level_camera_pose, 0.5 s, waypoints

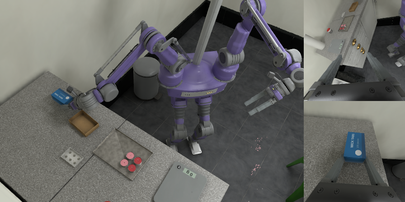R -400 1124 858, -62 64 45, 59 1 80, 58. L 479 942 713, -73 65 -20, 12 41 90, 80. Camera 1172, 3 79 62, 100 -4 0
R400781465438564545559501580058 L620736428427565480512541590080

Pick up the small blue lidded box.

R404769462453569555581510558053 L609736427425564487517537591080
